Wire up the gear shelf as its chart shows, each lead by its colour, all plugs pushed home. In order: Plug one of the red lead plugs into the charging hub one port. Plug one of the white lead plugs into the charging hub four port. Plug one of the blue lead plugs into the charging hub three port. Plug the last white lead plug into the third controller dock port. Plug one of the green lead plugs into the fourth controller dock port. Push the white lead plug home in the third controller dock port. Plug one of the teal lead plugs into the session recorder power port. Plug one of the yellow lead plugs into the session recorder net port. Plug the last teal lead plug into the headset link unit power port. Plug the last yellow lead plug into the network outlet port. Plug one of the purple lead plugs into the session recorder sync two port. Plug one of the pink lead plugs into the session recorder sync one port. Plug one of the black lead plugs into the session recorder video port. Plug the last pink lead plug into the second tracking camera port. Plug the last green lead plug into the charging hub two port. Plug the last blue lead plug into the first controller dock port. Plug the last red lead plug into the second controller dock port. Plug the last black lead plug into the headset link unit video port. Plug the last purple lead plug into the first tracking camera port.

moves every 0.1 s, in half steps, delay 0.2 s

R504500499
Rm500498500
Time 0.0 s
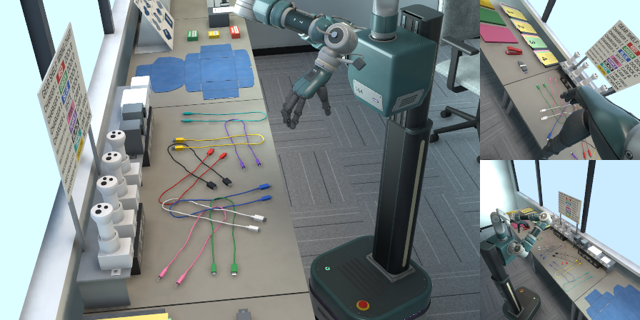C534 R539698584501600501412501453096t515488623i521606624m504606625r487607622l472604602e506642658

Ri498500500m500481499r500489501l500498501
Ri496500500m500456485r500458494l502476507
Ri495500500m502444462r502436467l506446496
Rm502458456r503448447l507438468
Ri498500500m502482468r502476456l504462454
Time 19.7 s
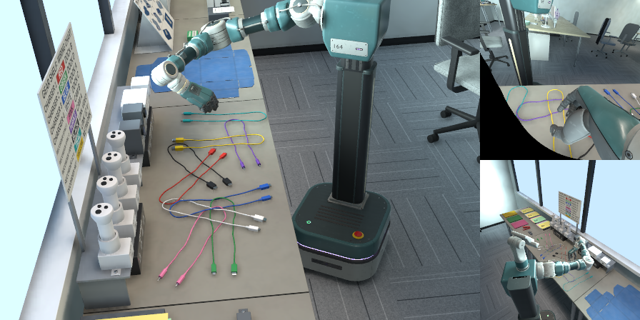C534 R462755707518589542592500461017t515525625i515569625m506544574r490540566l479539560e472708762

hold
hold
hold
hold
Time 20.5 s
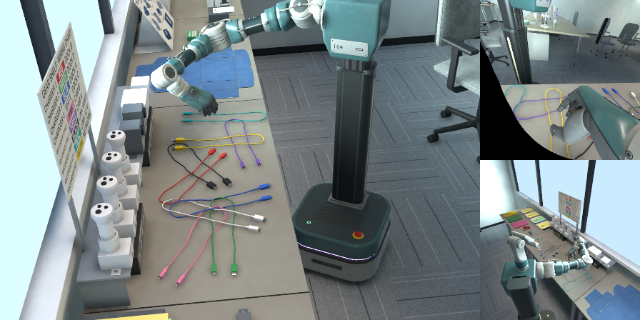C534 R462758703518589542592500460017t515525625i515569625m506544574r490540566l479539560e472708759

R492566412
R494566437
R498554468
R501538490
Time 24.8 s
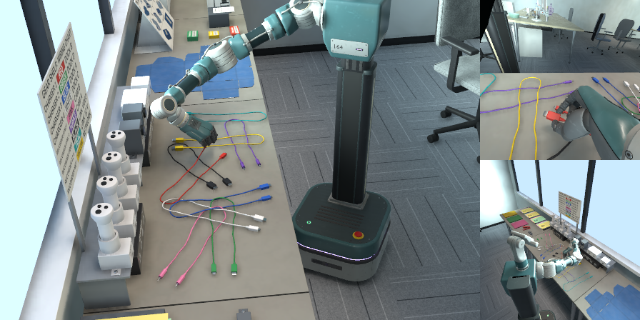C534 R462774683519589541591500458004t516534624i516562625m507544569r490540561l479539555e476717734

R506494501500502500500
R509472499500510500500m500500497l500501498e491486516
R512452497500522500500
R519452492500538500500m500501498r499501499l500501499
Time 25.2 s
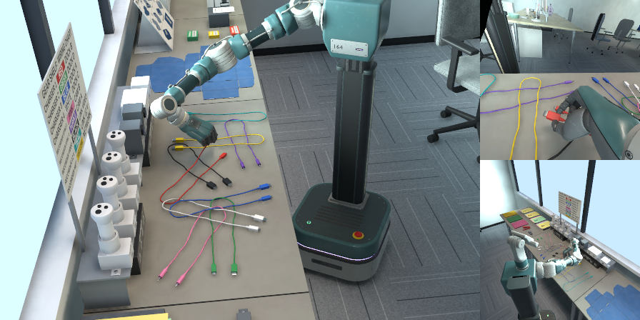C534 R462774683520589541590500457004t516534624i516562625m507544566r490541558l479540553e476717734

R525466491500550500500l500501499
R527476489499556498500i501491497
R525482491499558498500t501509498i501490497r500502499
R525486491499558498500t501511497i502488496
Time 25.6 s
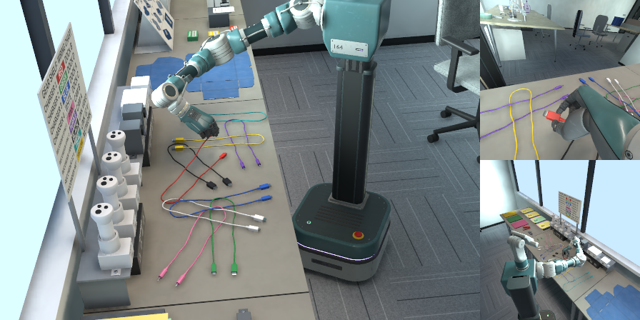C534 R466766681529589535577501436004t516534624i516562625m507545563r490541557l478541551e474714745

R523486492500558500500t501513496i502487496
R521486491500558500500t502515495i503485495
R521486491499558498500t502517494i503483494e501450569
R521486491499558498500
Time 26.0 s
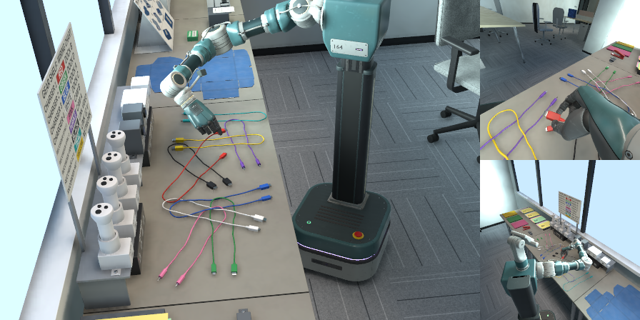C534 R471762679541589520543500410004t516534624i516561625m507545563r490543556l478542551e473710762

R520486494499558498500
R520486494498558501500
R519488492498558501500
R519488492500554500500t502513495i502486495
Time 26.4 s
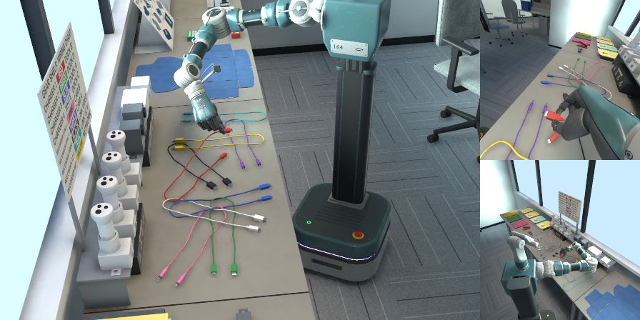C534 R475760676547588501502500400004t516534624i516561625m507545563r490543556l478542551e474699775

R517488493499548498500t501508498i500492498
R517488493499544498500t501506498i500493498
R517490493499542498500
R516490494499540498500
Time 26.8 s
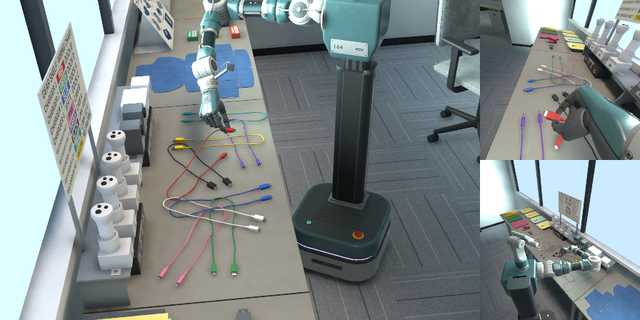C534 R478757674543589483463500407004t516534624i516561625m507545563r490543556l478542551e475688782

R514490496500534500500
R511492495500526500500
R507496496498516501500
hold
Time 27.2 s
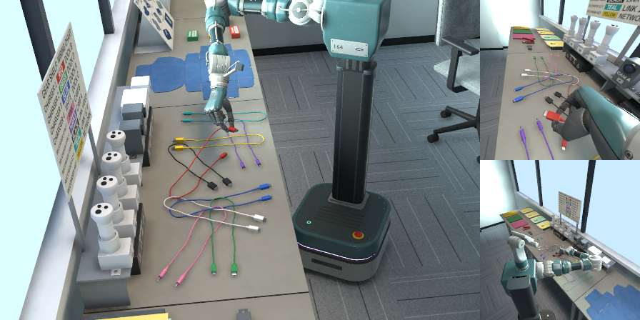C534 R481755672538588472439500421005t516534624i515561625m507545563r490543556l478542551e476685784

hold
R501498502
hold
B501501499
B506504497
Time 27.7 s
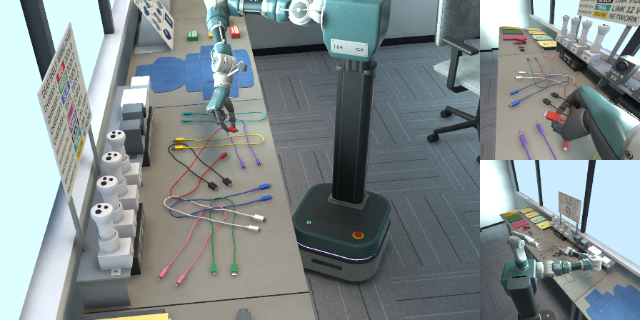C534 R481755672535588468434500425005t516534624i515561625m507545563r490543556l478542551e475685783

B516511493
B527518489
B537524485
B544529482
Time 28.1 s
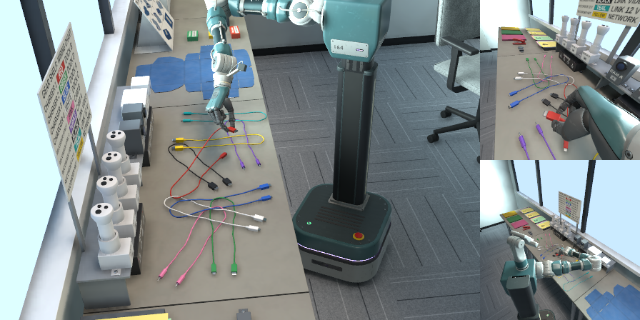C534 R481755670535588468433499426005t516534624i515561625m507545563r490543556l478542551e476685781

B550533479
B553535477
B554535476
B553534477
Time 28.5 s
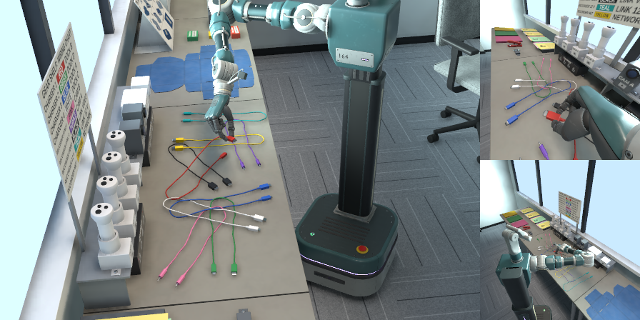C534 R480755654533588466429499429005t516534624i515561625m507545563r490543556l478542551e481685766

B550532479
B545529481
B537524484
B528518487
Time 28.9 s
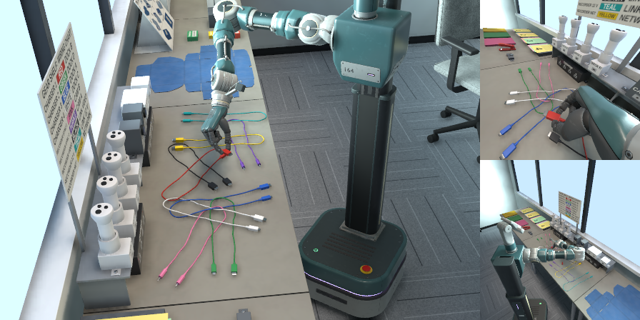C534 R476755635531588464424500435005t516534624i515561625m507545563r490543556l478542551e485685747

B518512492
B508506496
B505505497
B510510494
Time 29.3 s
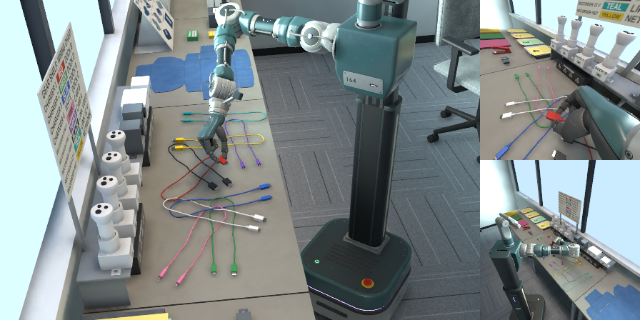C534 R474755625529588463422500438005t516534624i515561625m507545563r490543556l478542551e488684736

B521520489
B531529485
B539536481
B544541478
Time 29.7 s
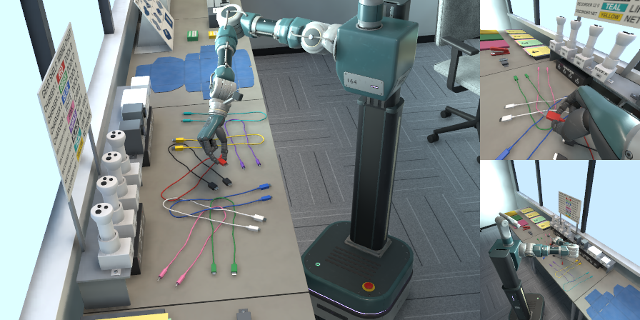C534 R474755622529588462421499439005t516534624i515561625m507545563r490543556l478542551e489685732

B547543476
B548543476
B547542476
B543540478
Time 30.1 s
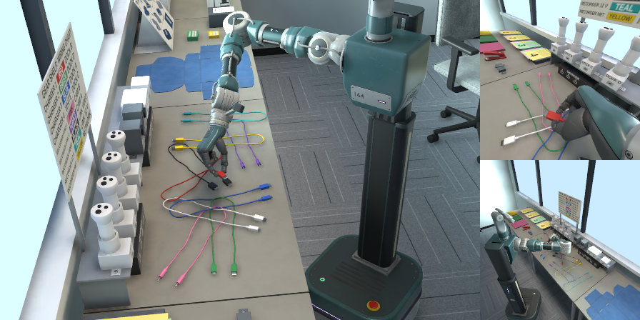C534 R473755604526588461417500444005t516534624i515561625m507545563r490543556l478542551e496685714

B538535480
B531529484
B523521488
B514513492
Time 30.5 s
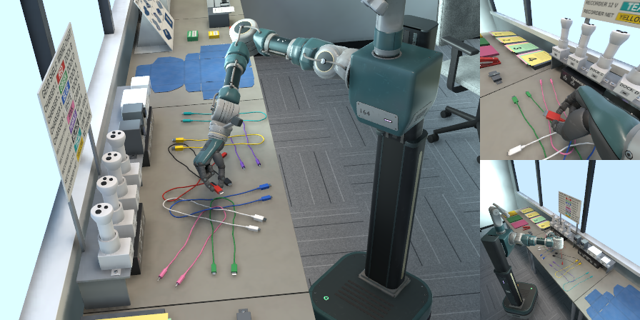C534 R471755587523588459414500450005t516534624i515561625m507545563r490543556l478542551e501685696

B506506496
B505506497
B510514494
B519526488
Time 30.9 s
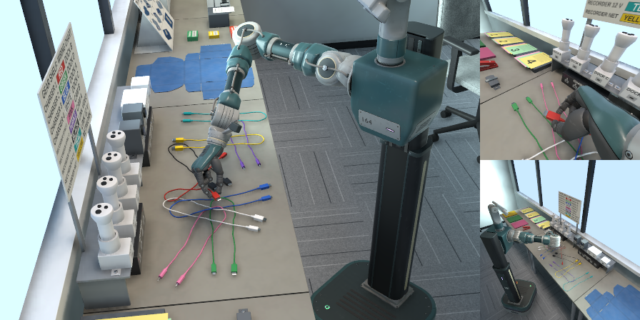C534 R470755581522588458412500452005t516534624i515561625m507545563r490543556l478542551e503684689

B526537484
B532545481
R502500496 B536550479
B538552477
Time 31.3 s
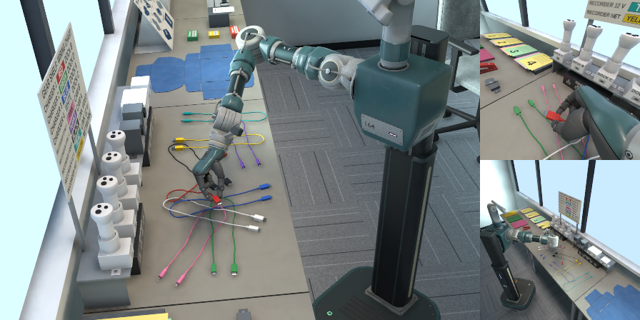C534 R471755575521588458411500455005t516534624i515561625m507545563r490543556l478542551e506685680

B538552477
B537550477
B534547479
B530541482
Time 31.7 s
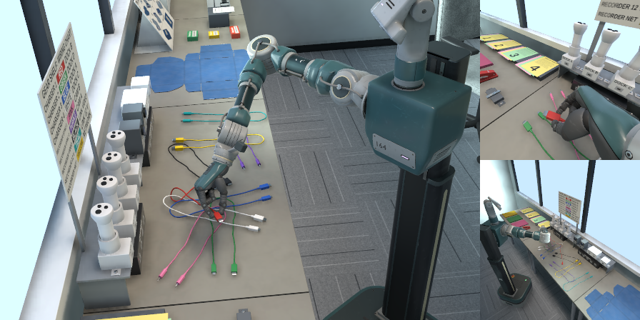C534 R472755556518588456408500461005t516534624i515561625m507545563r490543556l478542551e515685659

B524534485
B518525489
B510515493
hold
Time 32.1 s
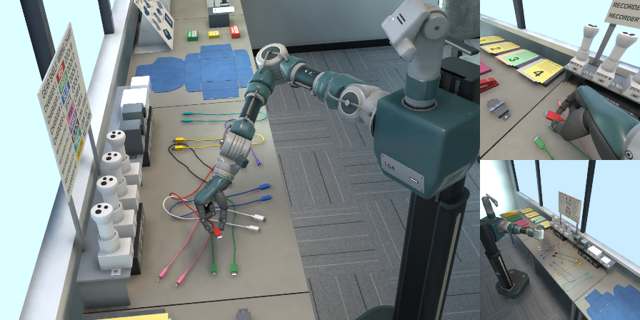C534 R472755541516588456406500466005t516534624i515561625m507545563r490543556l478542551e521685642

hold
hold
hold
hold
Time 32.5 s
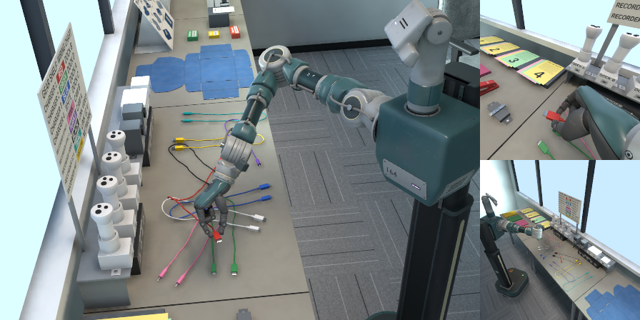C534 R472755539515588455406500467005t516534624i515561625m507545563r490543556l478542551e522684639

hold
hold
hold
R494508502500516500500
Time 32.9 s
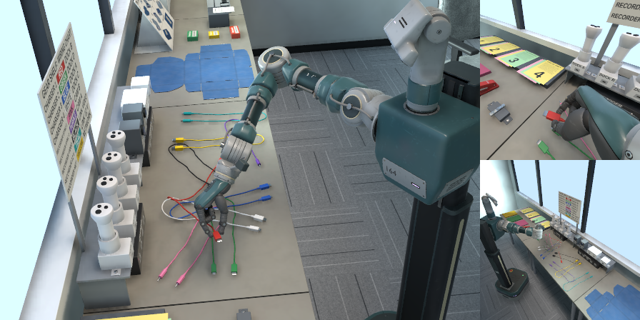C534 R472755538515588455406500467005t516534624i515561625m507545563r490543556l478542551e522685639

R483516504501534497500t500506499
R476524507499548498500
R471526507500556500500
R469526508500558500500t501508498i501490497
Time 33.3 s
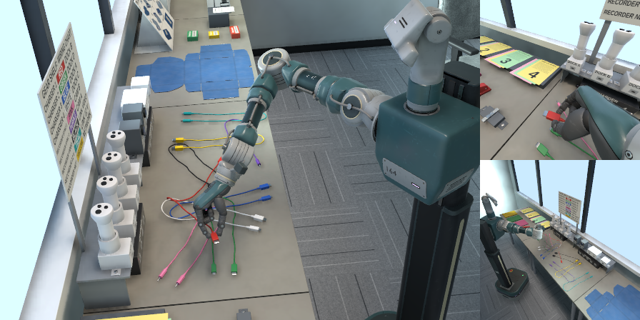C534 R470757539511588454402501479005t516533624i515561625m507545563r490543556l478542551e521687638

R467526508498560501500t502510497i502489496
R467528508499560503500t502512496i502487495
R468526507501560502500t502514495i503486495
R468526507500558500500t501516494i502485494
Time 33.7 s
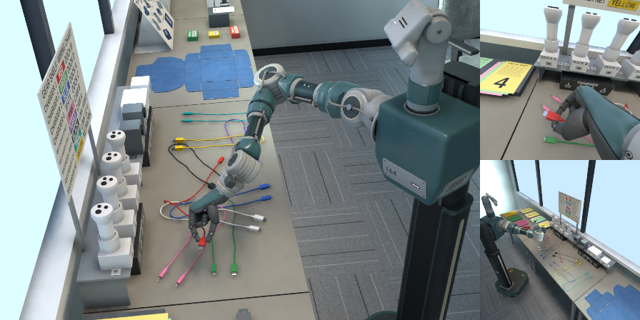C534 R462763541491588453402501520005t516533624i516561625m507545563r490543556l478542551e518699634

R470526506500558500500t501517494i502484494
R470528506500560500500i502484494
R469528504501560502500e482566430
R468528507501560502500
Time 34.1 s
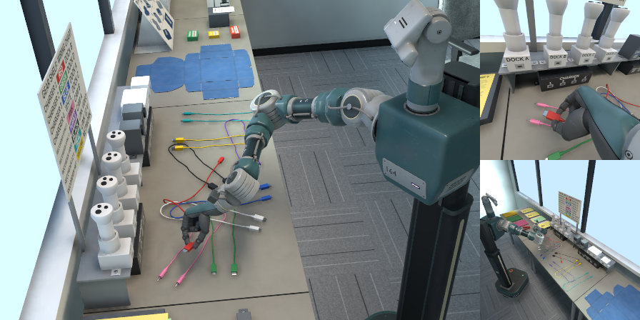C534 R454769543472588461420501560004t516534624i516560625m507545563r490543556l478542551e515716624

R468526507500558500500
R467526505500558500500
R466524503501558502500
R462522504501552502500
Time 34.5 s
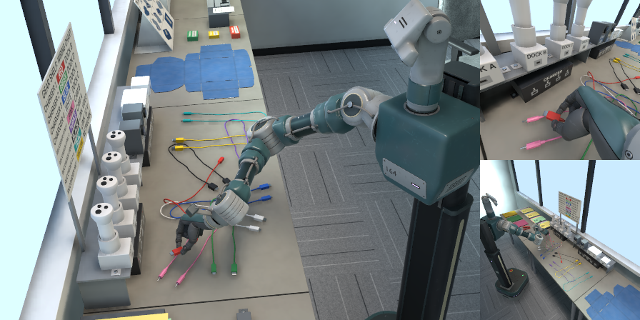C534 R446775545458588477453500588004t516534624i516560625m507545563r490543556l478542551e511729608

R459520503500542500500e482512430
R461514502500528500500t501510497i502489497
R464508500501516502500t501509497i502491497
R476504499t500507498i501492498
